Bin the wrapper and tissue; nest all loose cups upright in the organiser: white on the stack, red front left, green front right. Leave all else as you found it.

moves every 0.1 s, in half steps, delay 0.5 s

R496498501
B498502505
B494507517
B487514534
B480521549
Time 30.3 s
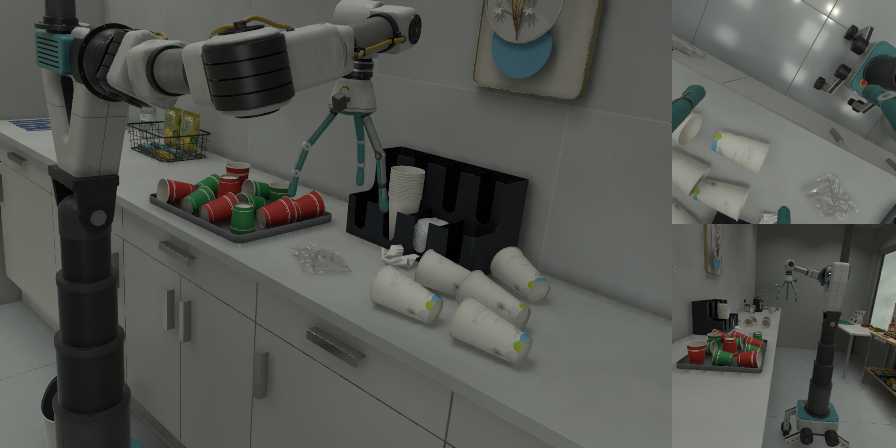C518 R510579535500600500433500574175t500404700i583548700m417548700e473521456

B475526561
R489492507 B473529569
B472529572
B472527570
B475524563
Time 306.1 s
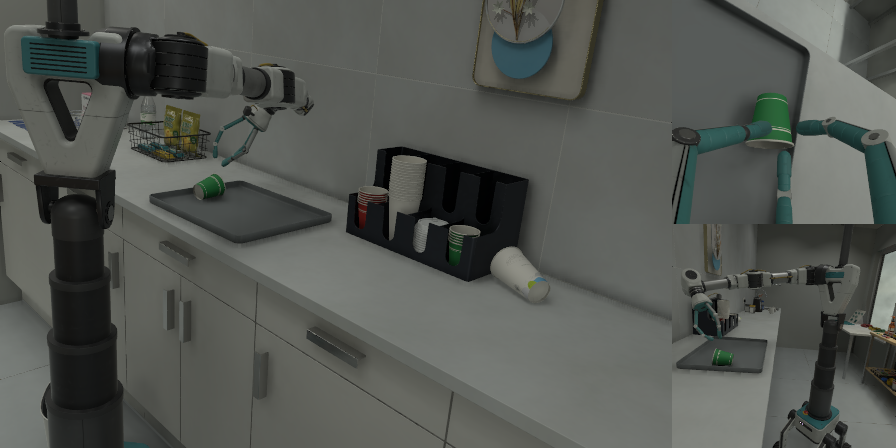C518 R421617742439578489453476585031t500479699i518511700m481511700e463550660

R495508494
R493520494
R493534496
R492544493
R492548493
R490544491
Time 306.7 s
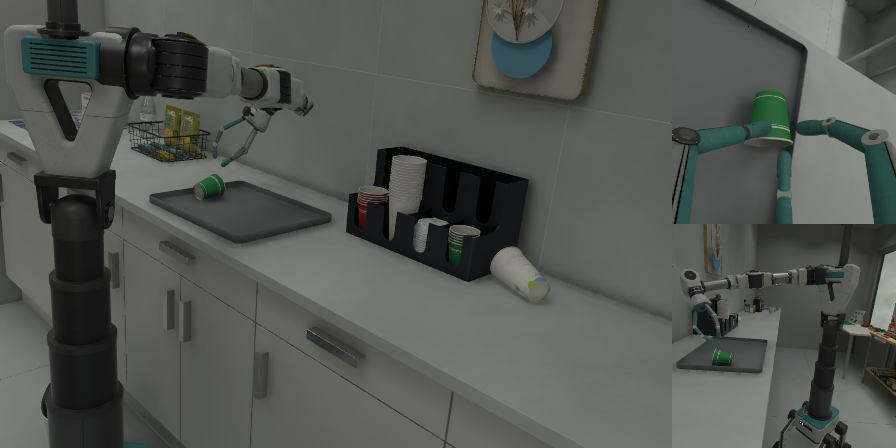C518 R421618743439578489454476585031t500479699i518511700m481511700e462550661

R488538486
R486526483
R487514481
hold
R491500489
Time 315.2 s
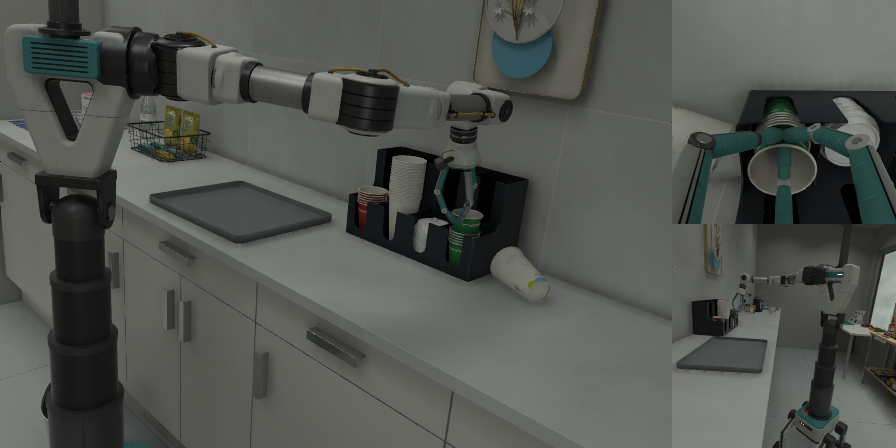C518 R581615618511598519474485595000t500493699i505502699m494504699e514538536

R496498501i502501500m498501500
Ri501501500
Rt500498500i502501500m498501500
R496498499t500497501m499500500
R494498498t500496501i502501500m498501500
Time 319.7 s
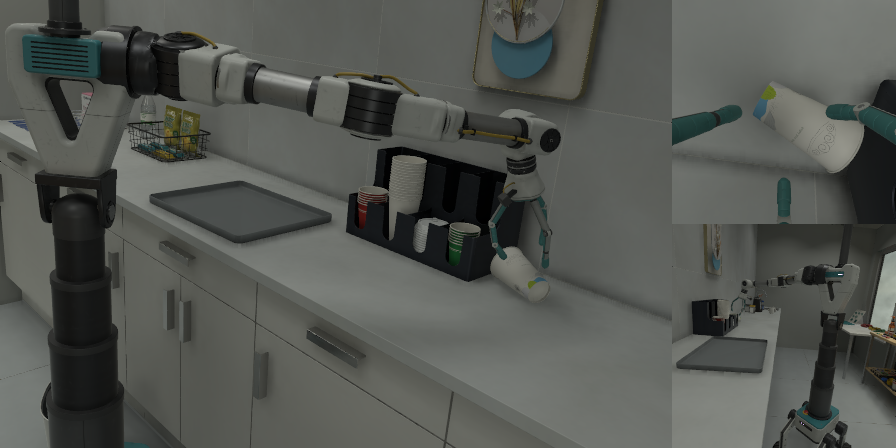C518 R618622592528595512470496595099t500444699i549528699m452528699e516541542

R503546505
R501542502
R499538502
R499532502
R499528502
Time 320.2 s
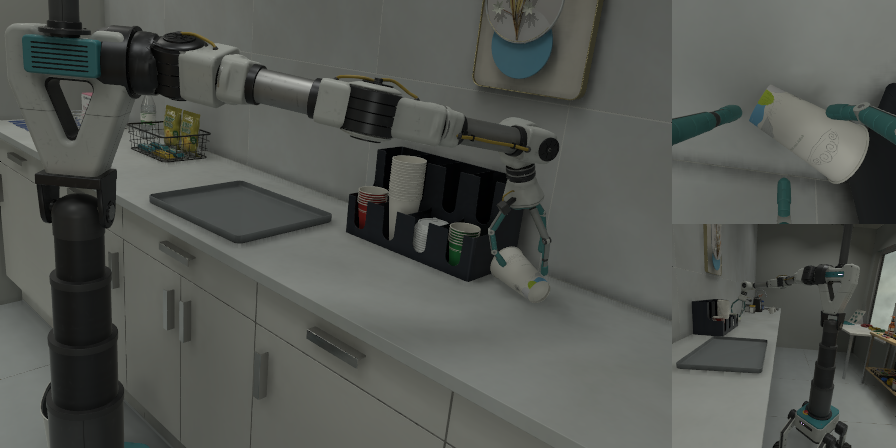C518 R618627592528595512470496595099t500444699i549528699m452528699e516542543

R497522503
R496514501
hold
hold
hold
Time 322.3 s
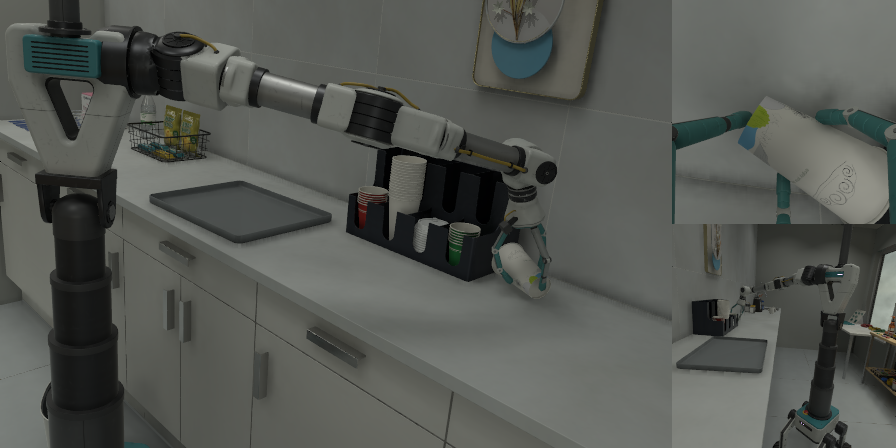C518 R621636593528595512470497595075t500457699i539522699m462521700e518546550

Ri492498499
hold
hold
Ri493497499
hold
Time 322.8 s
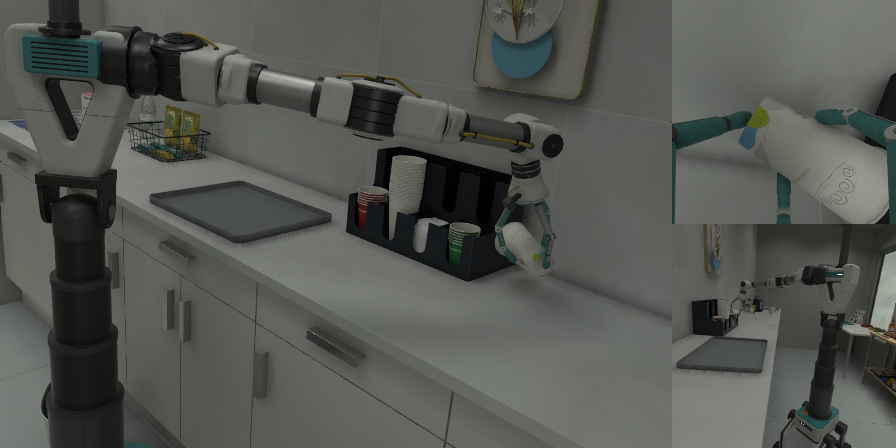C518 R621624593528595512470496595074t500457699i538521699m462522699e517542547

R492498500
R490498499
hold
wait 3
R486498492500494500500
R477500481499484502500
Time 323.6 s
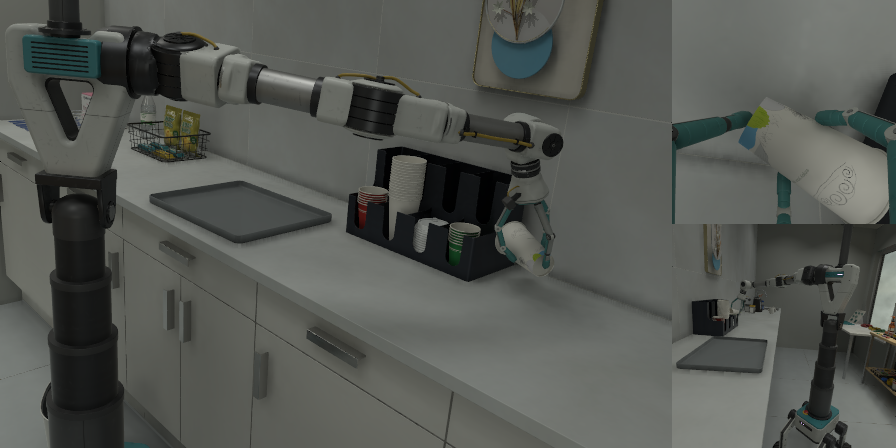C518 R621624593528595512470497595074t500457699i538522699m463522699e517542547

R458504458499468502500
R443510439499452502500
R428516420500438500500
R423520415502432501500
R429528423502438501500e459544434
R443534439502450501500
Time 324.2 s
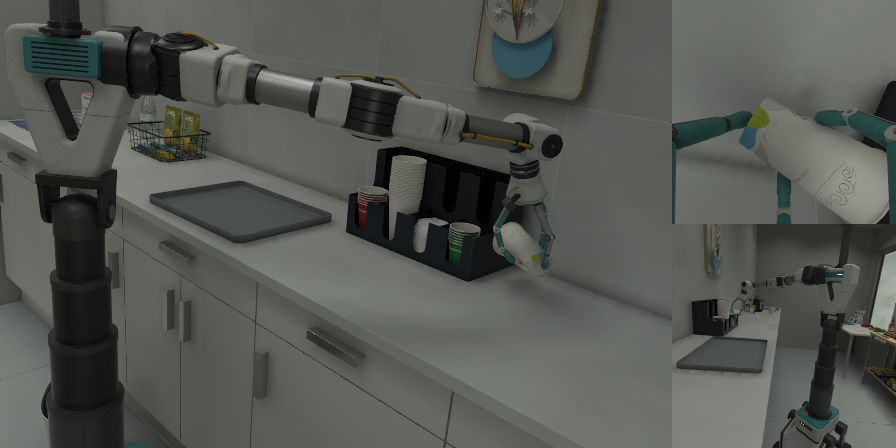C518 R619624591527595513466497594073t500457699i537522699m463522699e517542545

R463542462502466501500i495498499m506499499
R477544481
R489542495500492500500i495498500
R494536500m505498500
R496526501m504498500
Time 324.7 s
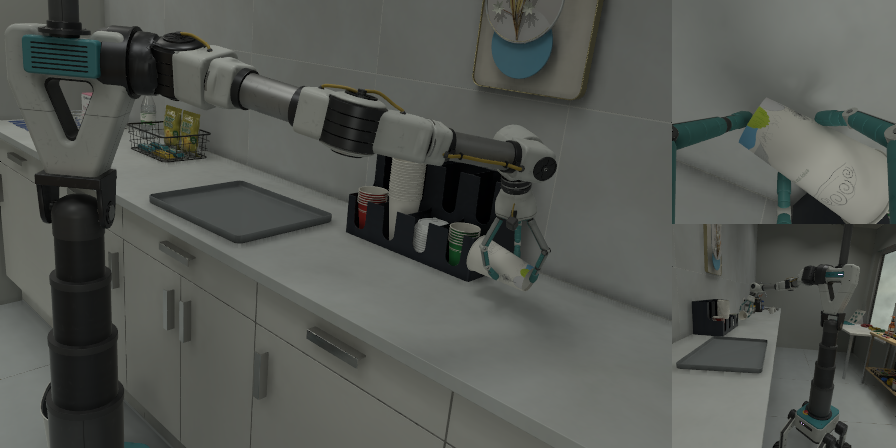C518 R605628577520595523431497572073t500457699i537522699m463522699e508546526

R496516501t500501500i496498500m503498500
Ri499499500m501499500
Rt500499500i501500500m500501500
Ri501501500m499501500
Rt500497500i502502500m498502500
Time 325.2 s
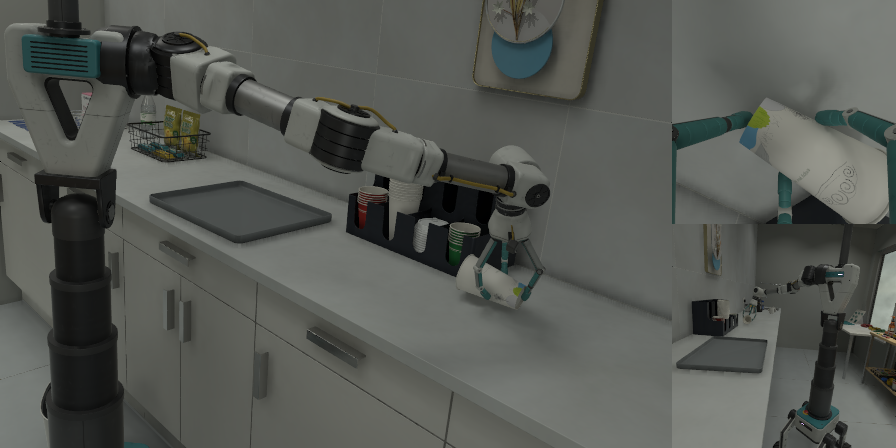C518 R602637573517595526423496563073t500458699i538522699m463522699e505552523

Rt500497500i502502500
Rt500494500i505503500m495503500
Rt500489500i509505500m491505500
Ri507504500
Rm495502500
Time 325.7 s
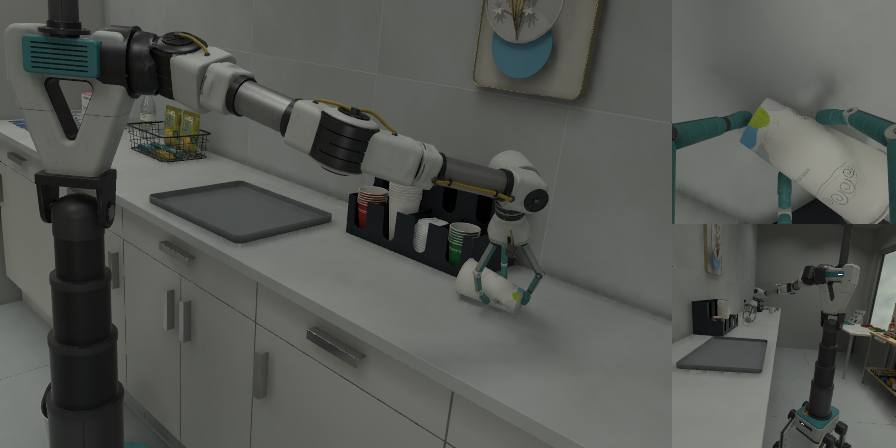C518 R602639573517595526423496564076t500457699i539522699m462523699e505553523

hold
Rm499500500
hold
hold
hold
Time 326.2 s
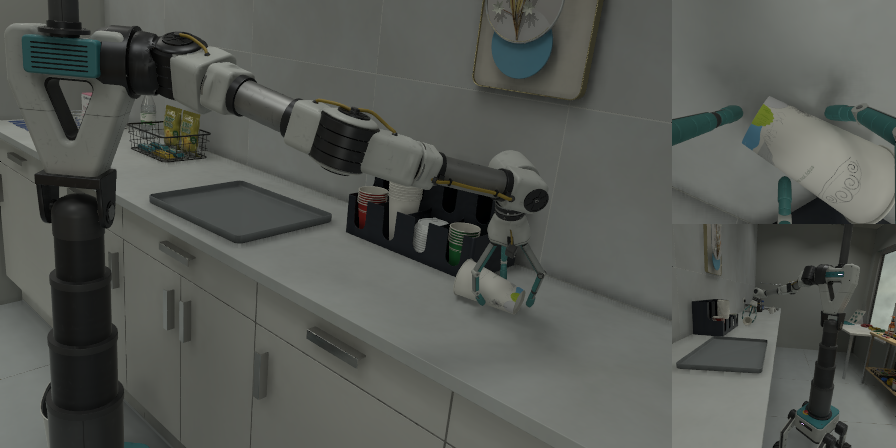C518 R602639573517595526423496564098t500444699i548527700m453528700e505553523

R498498501
R499498504
hold
hold
hold
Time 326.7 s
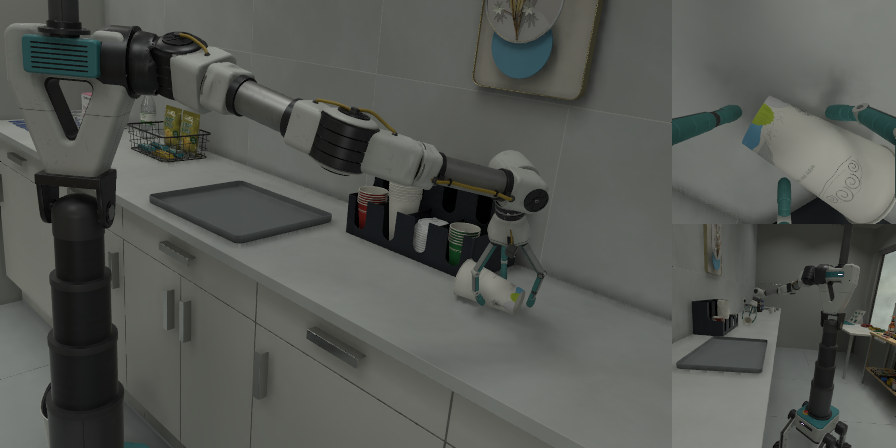C518 R602639573517595526423496564099t500444699i548528700m452528700e505553523

hold
R496490501
R496480501
R496466501
R494452500
R493440502495496496500
R488434505490488493500t500503500i498499500m502498500e505470497
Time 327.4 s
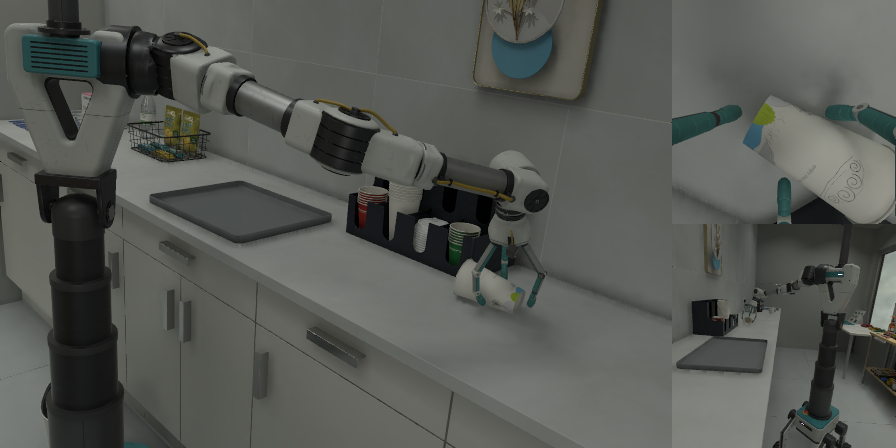C518 R602639573517595526423496564099t500444699i548528700m452528700e505553524

R479436515481476488500t500508500i493496500m507496500
R470440524470462483500t500512500i490494500m510494500
R461450534458450479500t500512500i490494500m510494500
R452458542449440476500t500512500i490494500m510494500
R446466549442434478500t500512500i490494500m510494500e519432527
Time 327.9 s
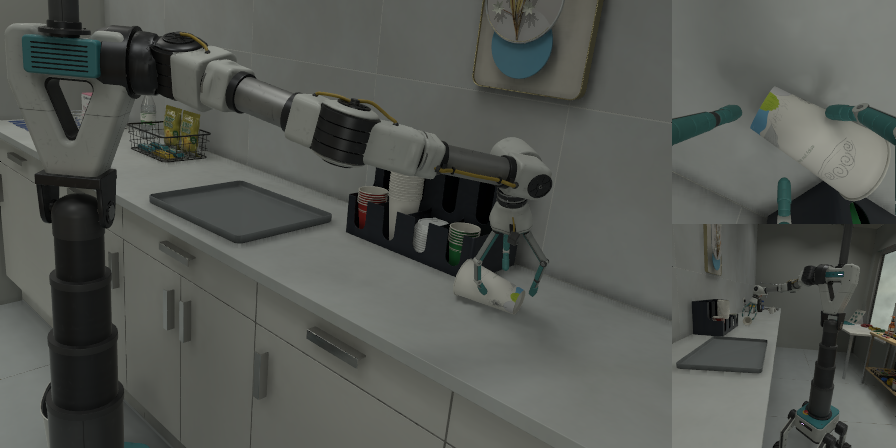C518 R602631573517595525422498563099t500444699i548528700m452528700e505549522

R443472552439432482500t500512500i489494500m511494500e524440538
R443474552435432487500t500512500i489494500m511494500
R445476550436434491500t500511500i490494500m511494500
R451476546438440496500t500504499i495497499m505497499
R454478541444448498500t500501500i499499500m501499500
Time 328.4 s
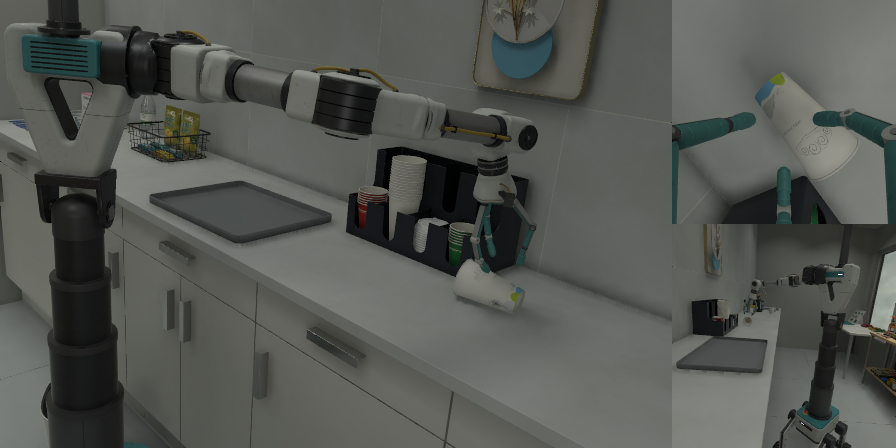C518 R596621577525597507408522534065t500462700i534519700m466520700e505537519

R466482531456462500500t500502500i498499500m502499500
R475486522468474501500t500507499i493496498m508496498
R486492511483486501500t500501500i499500500m501499500
Ri501501501
Rm497502501
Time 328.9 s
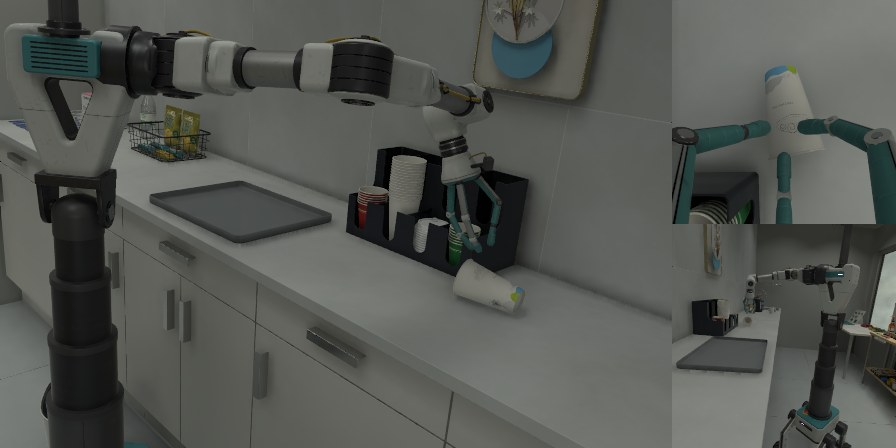C518 R586615585536591479408532477033t500477699i520511699m480511699e510524527

hold
hold
hold
hold
hold
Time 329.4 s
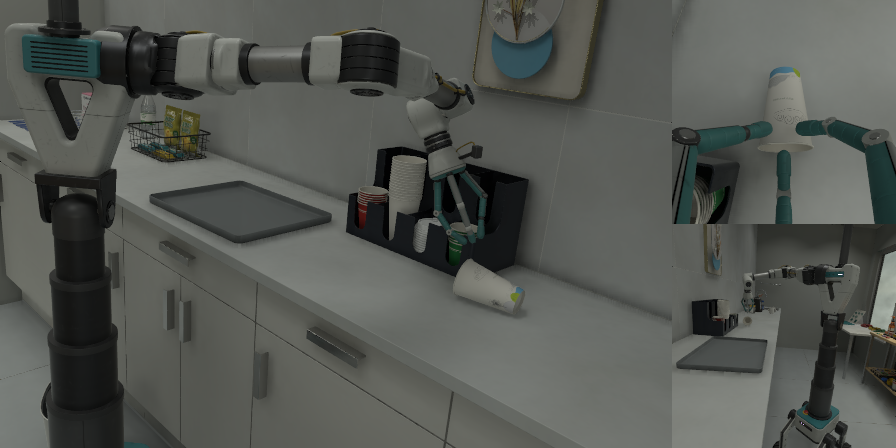C518 R583613588540586469413525458030t500479699i519511699m482510699e513521535

R497496497e503514503
Re503512503
hold
R498498499
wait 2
R498504499
R498514499
R499528498
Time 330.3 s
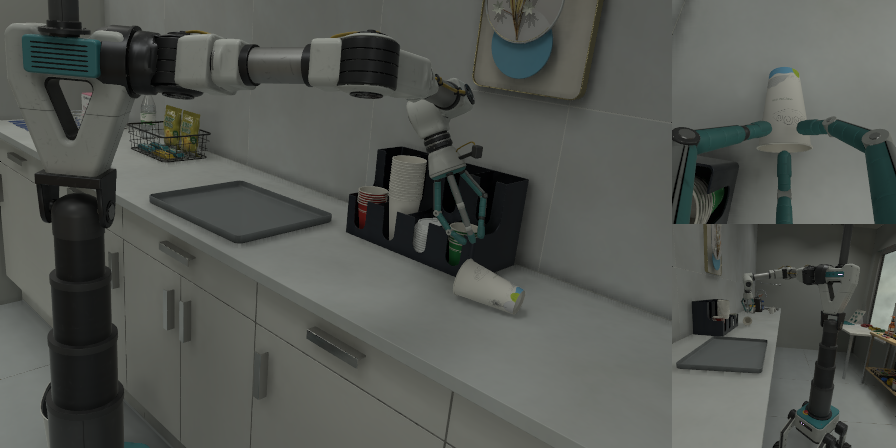C518 R583613588540586469413525458031t500479699i519511700m482511699e513522534

R499540496500498500500
R499548496
R501548496
R504542493
R509532492
R509520490
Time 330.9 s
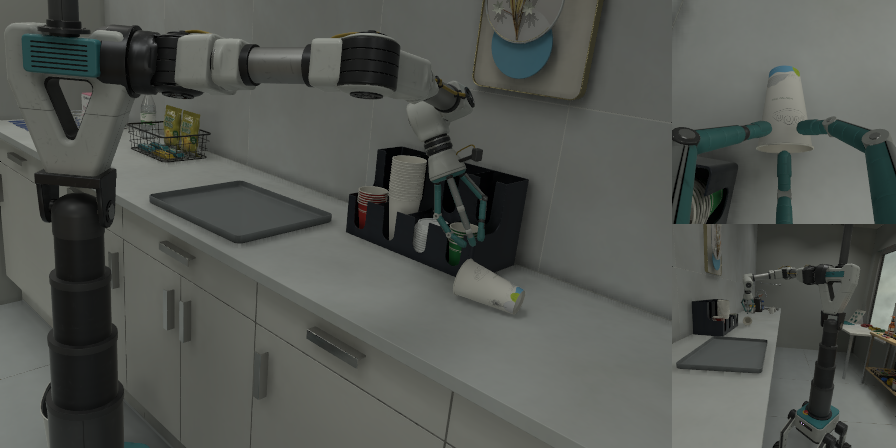C518 R583616588540586469413526458031t500479699i519511700m482511699e513522535

R507510492500500500500
R504502493
hold
hold
Rt500502500i497498499m502499500
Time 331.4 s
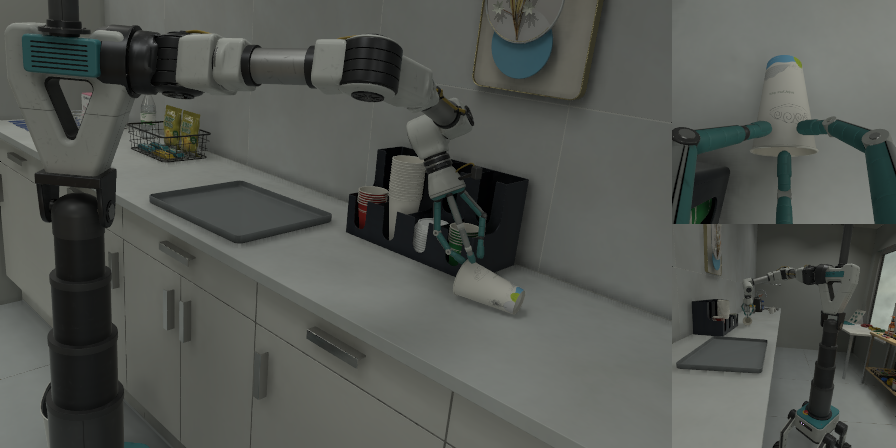C518 R584625586540586469413525457031t500479699i519511700m482511699e514523537

Rt500504500i495497499m504498500
Rt500504500i495497500
Rt500504500i496498500m504498500
Rt500504500i496498500m503497500
Rt500504500i496498500m503497500
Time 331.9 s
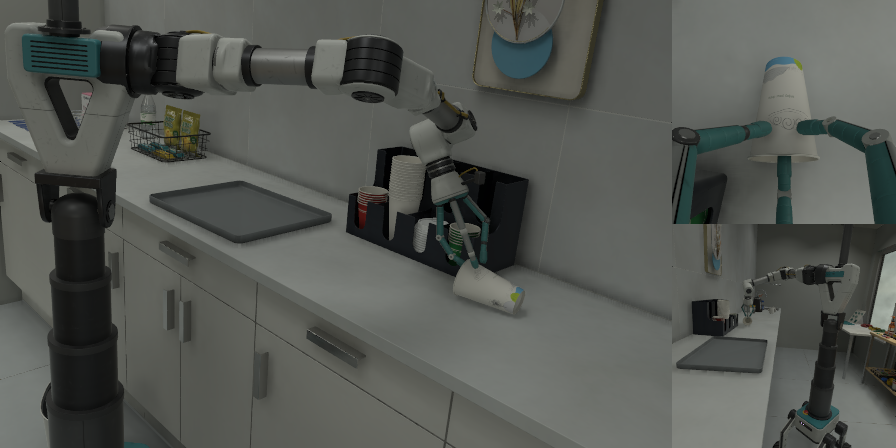C518 R586627585540586469413525457031t500479699i519511700m482511699e514524538

Rt500504500i496498500m504498500
Rt500504500i496498500m504498500
Rt500504500i501500500m504498500
Rt500501500i498499500m501499500
Rt500504498i493496497m506496497
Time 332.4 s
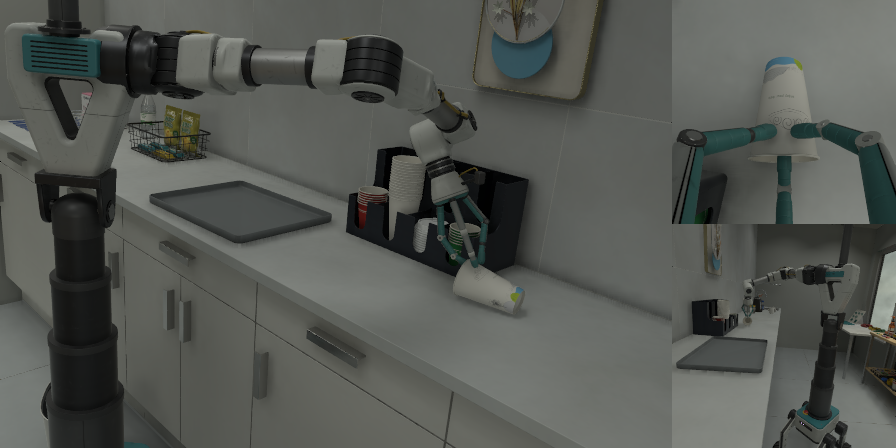C518 R586627585540586469413525457016t500485699i512507699m487507699e514524538

Ri494497498m505497498
Rt500503499
R501490498
R506482495
R514468489e498508493
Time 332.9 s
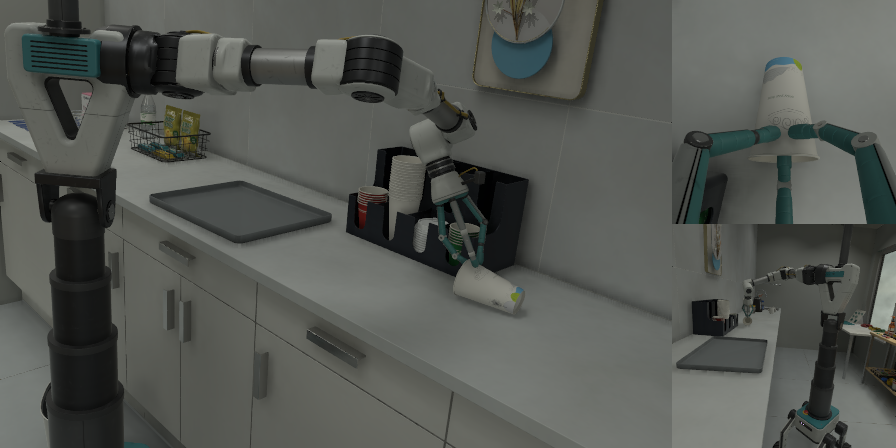C518 R586627585540586469413525457010t500489700i510506700m490506700e514524538

R518456482e497504491
R523450478e495502488
R529446473i499500500
R531448472t500502499i498500500m504497498
R533446472m503497499
R528438477m501498500
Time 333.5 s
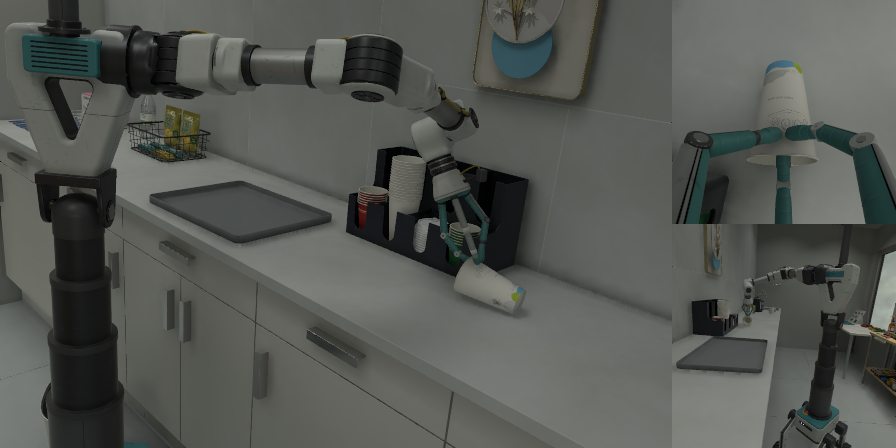C518 R587625585540586469413525457006t500491698i507503698m491505700e514523537

R519430485i498499500
R509432492t500501500i498499499m502498499e499496498
R501442496
R498462499i497499499m504499498
hold
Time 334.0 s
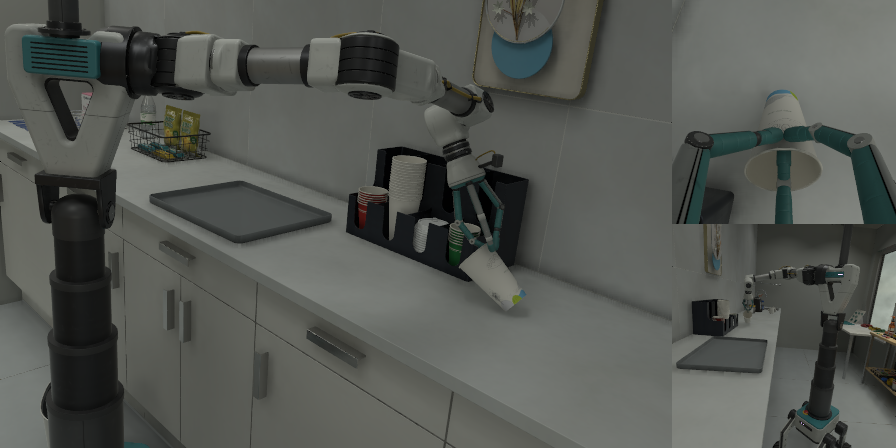C518 R593615579540587470413525457002t500492698i506503698m493503698e512522533

Rm503499499
hold
hold
R494484505502504499500
R491468510507510498500
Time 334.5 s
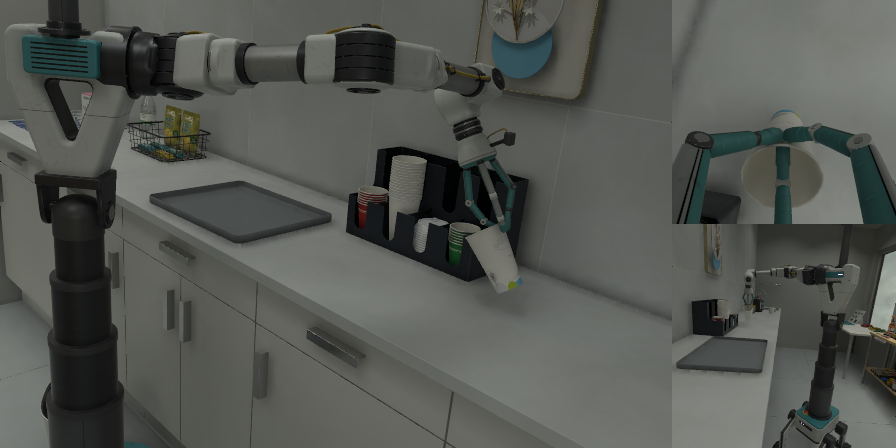C518 R596603577540587470413525457001t500492698i505502698m493503699e511520531

R484438520516518496500
R477410529523526494500e499496498
R472380540529536494500e499500498
R468360545535542494500
R464348550537548494500
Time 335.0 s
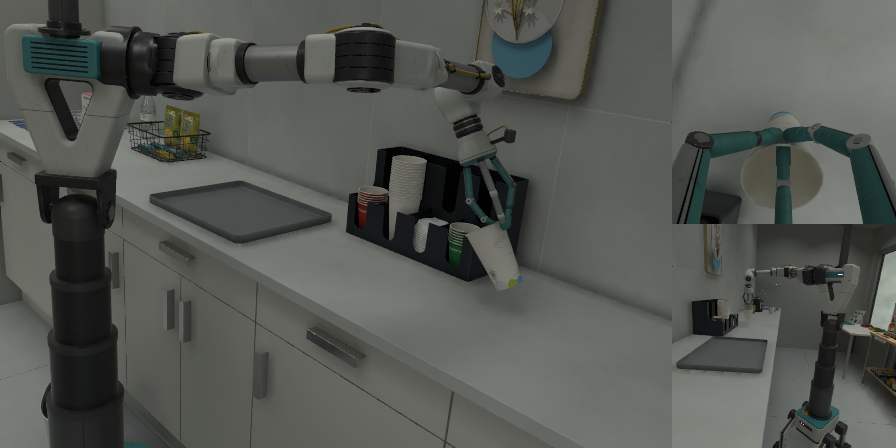C518 R596602578540586470413525458001t500492698i505502698m493503699e511519531

R464342552539550495500
R461340553538552497500e509470532
R461340553538552499500e500438534
R458350556537552501500t500502500i497499499e493412538
R454364564537550501500t500503499i496498498m504498498e489404538
